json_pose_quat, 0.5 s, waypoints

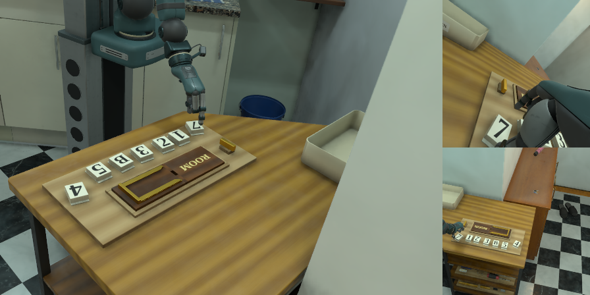R 437 -224 63, 16 -3 -99, 78 -61 14, 45, tips 15 5 125, 16 87 126, 6 44 74. Camera 913 -1145 660, -32 77 -56, 88 46 14
{"arm": {"position": [0.437, -0.224, 0.063], "rotation": [0.047, 0.896, 0.436, 0.068], "gripper": 0.045, "thumb": [0.015, 0.005, 0.125], "index": [0.016, 0.087, 0.126], "middle": [0.006, 0.044, 0.074]}}

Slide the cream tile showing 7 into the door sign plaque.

{"arm": {"position": [0.442, -0.223, 0.034], "rotation": [-0.007, 0.898, 0.437, 0.038], "gripper": 0.037, "thumb": [0.015, 0.010, 0.125], "index": [0.016, 0.079, 0.126]}}
